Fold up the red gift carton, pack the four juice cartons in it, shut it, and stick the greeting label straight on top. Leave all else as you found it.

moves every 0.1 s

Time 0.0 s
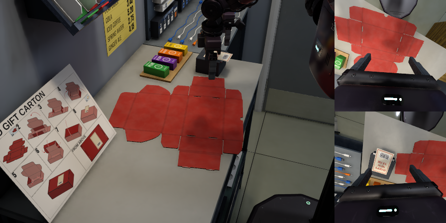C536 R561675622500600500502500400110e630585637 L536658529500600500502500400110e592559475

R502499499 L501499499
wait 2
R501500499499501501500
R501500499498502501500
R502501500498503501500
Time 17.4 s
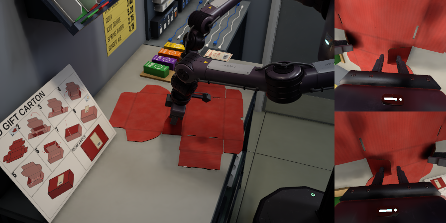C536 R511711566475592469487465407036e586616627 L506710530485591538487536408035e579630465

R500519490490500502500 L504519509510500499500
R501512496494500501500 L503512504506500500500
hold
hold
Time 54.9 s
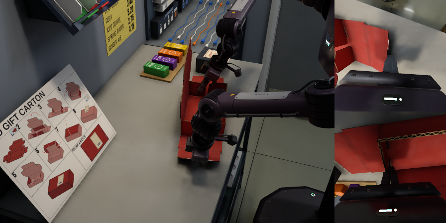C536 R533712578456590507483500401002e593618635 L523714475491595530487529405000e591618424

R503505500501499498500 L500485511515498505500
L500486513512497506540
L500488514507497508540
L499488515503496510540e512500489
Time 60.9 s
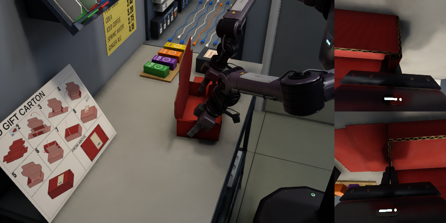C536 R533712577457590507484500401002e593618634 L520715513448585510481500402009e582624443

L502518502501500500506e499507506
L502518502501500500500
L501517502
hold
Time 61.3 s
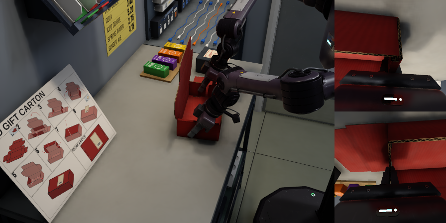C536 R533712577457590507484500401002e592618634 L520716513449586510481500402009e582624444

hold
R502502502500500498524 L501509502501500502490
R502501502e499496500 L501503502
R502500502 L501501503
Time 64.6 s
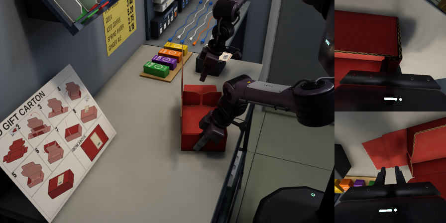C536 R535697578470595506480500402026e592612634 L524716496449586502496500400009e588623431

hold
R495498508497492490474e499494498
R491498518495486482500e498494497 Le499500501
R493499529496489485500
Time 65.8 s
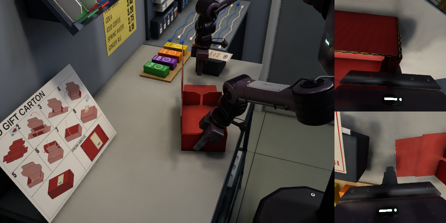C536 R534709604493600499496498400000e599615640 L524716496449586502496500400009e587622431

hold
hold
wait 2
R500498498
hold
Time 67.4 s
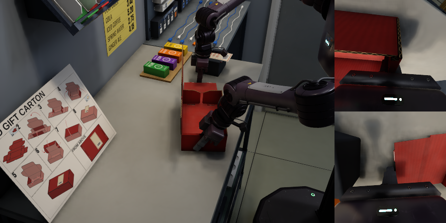C536 R534719602493600496496495400000e597617638 L524716496449586505496503400009e588623430

R500498492497500501500
R500493493491500502500
R500488492485501505500 L501503500499500502500
R499485490482501507500 L501503501498500502500
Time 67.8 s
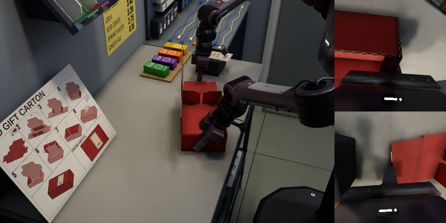C536 R534716600489598483495483402000e602618642 L524716495449586504496502400009e588623430

R499484489482501507500 L501503502498500502500
R499484487485502508500
R498485486490503509540
R497487484495503510540
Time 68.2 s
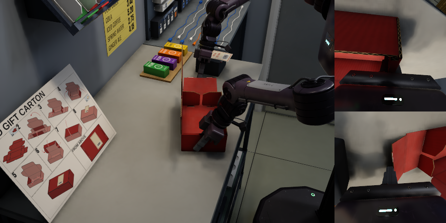C536 R533710596477590464495462408000e613619648 L524716495449586501497500400009e587623431

R496488483498504511540
R495479482498505512540
R493471481497506513540
R492474474495506512536
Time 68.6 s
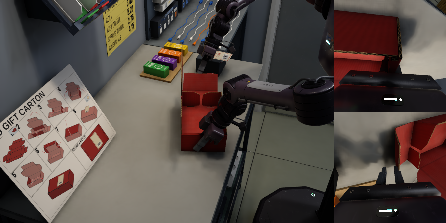C536 R531701589459583463496458409028e620618651 L524716495449586501497500400009e587623431

R492482466492505510500
R494491464492503506500
R495497467493501503500e485501495
R496501471494501502500
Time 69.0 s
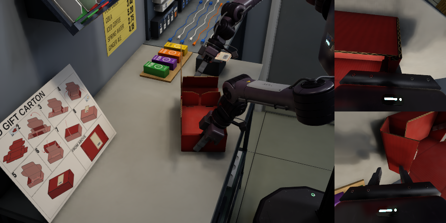C536 R528696575449574456496447415050e618619650 L524716495449586501498500400009e587623431

R497504474495501501500
R499507477497500500500
R499507478
R500507478
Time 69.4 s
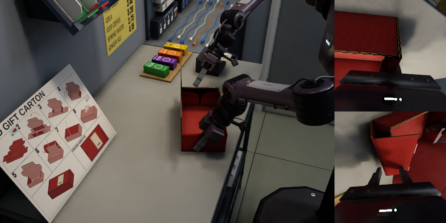C536 R527698565448571453496443418050e612621648 L524716495449586501498500400009e587623431

R500506479
R500504487
R500501495500500500500
R501500500
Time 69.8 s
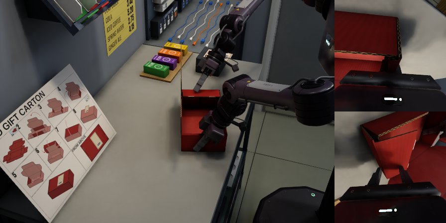C536 R527700558448571453496443418050e608622645 L524716495449586501498500400009e587623431

hold
R500502500501500500500
R498509499506499500500
R496517498512498500500
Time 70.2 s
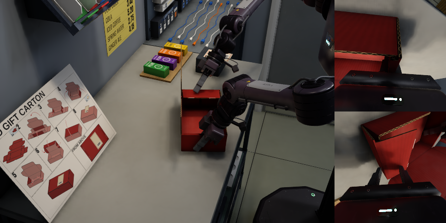C536 R526702558449573455497446416050e606623645 L524716495449586501497500400009e587623431

R497518498515499500500e475500483
R499514498516500499500e474498481
R501513498517500499500e474498481
R501513498517500499500e473499477
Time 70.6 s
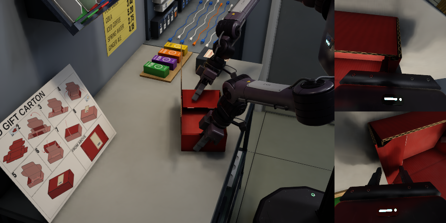C536 R525708557449581472498466406050e596622637 L524716495449586502497500400009e587623431

R501511498516500499500
R501508499516500500474
R501506503514500501500
R501504508510501502500
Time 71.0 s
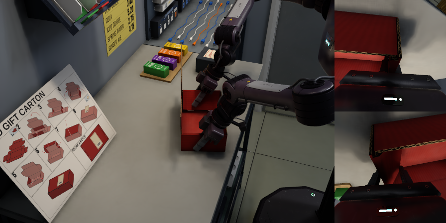C536 R525712557449586491498489401049e587622628 L524716495449586502497500400009e587623431

R501503511509501502500
R501502510509500502500
R501501508506500501500
R500502506503501500474
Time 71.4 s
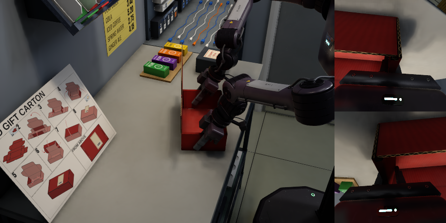C536 R526713559447585500498499400026e585622625 L524716496449586502496500400009e587623432

hold
R501502505
hold
hold
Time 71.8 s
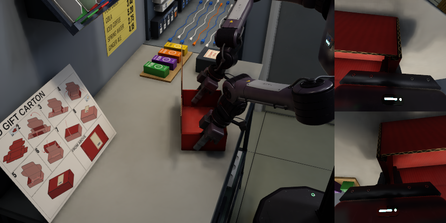C536 R525712561447585501497499400012e585622626 L524716496449586502497500400009e587623432

hold
hold
hold
R501508499500499499497 L500505498500501503506
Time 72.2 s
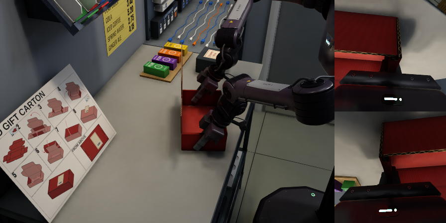C536 R525712561447585502497500400009e585622625 L524716496449586502497500400009e587623432

R501513499 L500508498500500503500
R501517499e498506495 L500511498
R501522499500500499506e497507495 L499513498
R501523499e498508495 L500516498
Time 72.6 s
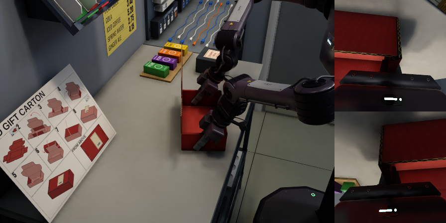C536 R525715561447585502497501400010e584623624 L524716496449586502497500400009e587623432

R500519499 L500518497500499502500
R500519499
hold
L500518498
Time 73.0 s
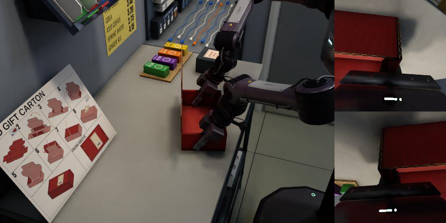C536 R526716561449586502497501400010e584623624 L524716496449586502497501400009e587624432

hold
hold
R499511499500499502517 L500512498500500502517
R499505499 L500506498
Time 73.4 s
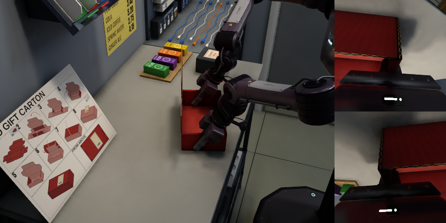C536 R526716561449586502497501400010e584623624 L524716496449586502497501400009e587624432

R499498499 L499499498
R499489499499499502521 L500490498500500502521
R503472499499500498500e501485503 L502471499500500499500e500483497
R509454499499500493532e500478501 L507455500500501496500e501475496
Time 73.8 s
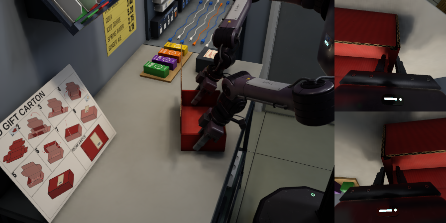C536 R525711561451587502497500400031e585620625 L524711496450587502497500400030e587620431

R511447500500500490500e499475499 L508455498500505496500e503477492
R510449503500500490500e499477499 L508467496500511496539
R502459518500500494500e509481510 L504481494501516498500
R495473535500502497500 L502493493502518500500
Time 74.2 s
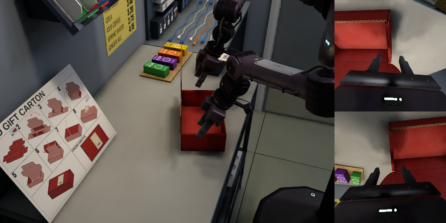C536 R528689565462592502497501400062e587610628 L526695494456589509482501402058e591612425

R491486546499506498500 L502499494502518501500
R486495549499509499500 L502499495501518502500
R483502549500511499500 L503500494501519502500
R480506547500511498500 L503501493502519501500
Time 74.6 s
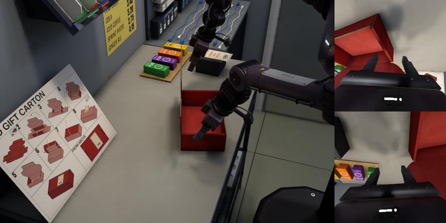C536 R522686586465593505485500401062e595610636 L527695492459588524454502411069e598613416

R477507544500511498500e500501500 L503502492502518501500
R475506543500511499500e495500496 L503502492501518502500
R471505541500511499500e490501491 L503502492501519502500
R468506538500512499500 L503501493502519501500
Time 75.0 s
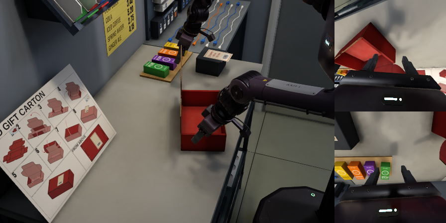C536 R510690606469594510468500405062e594611636 L528696488466587537431503428069e603613412

R464509532500512499500 L503501492502518501500
R461513526500510499500 L504502492501518502500e501496499
R462519520500507499500 L504502492501518502500
R466522515e469512454 L504501493502517501500
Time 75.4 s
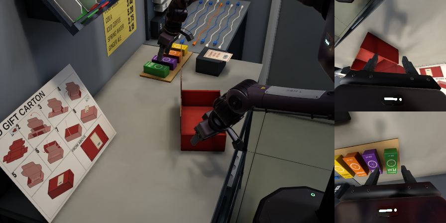C536 R493696619473595514454500411062e583614623 L529697485476585547413503450069e604612410

R478514508500501501500e478507464 L504502493502517501500
R492502501e489504483 L504502493501518502500
L505502493501518502500
L506503494501518501500
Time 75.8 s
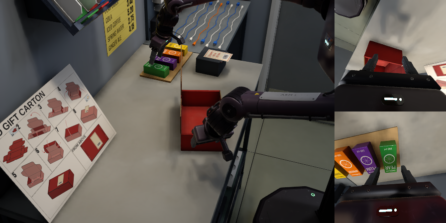C536 R486700621473595514453500412062e578616615 L531698482488583554403502476069e603611411

L504506496502519501500
L504513498502518501500
L503525508501513501500
L503536519500506501500
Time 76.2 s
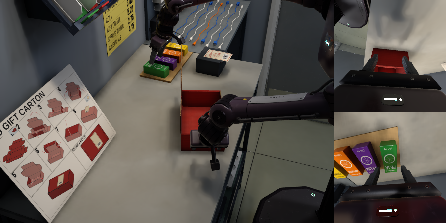C536 R486700621473595514453500412062e578616615 L532704482501582557400501501069e597613417

L503528517
L502510507
hold
hold
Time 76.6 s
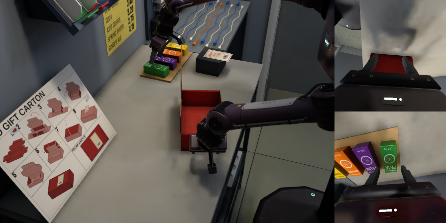C536 R486700621473595514453500412062e578615615 L532712487502582557400500503069e595617420

hold
hold
R503500500
R504500500 L501500500
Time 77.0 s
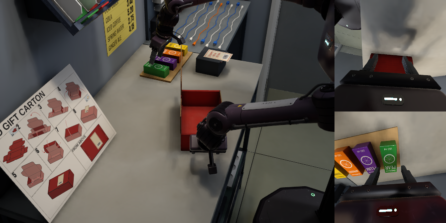C536 R486700621473595514453500412062e578616615 L532712487502582557400500503069e595617420

hold
hold
hold
R501512500 L501499505
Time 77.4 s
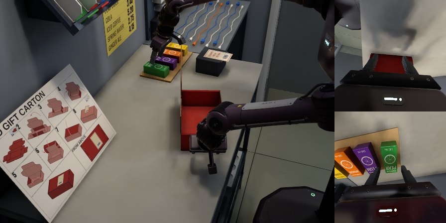C536 R487700621473595514453500412062e578616616 L532712487502582557400500503069e595617420

R500526501 L501499510
R499531501 L501500512
R499527500 L501500511
R501515500 L502499507
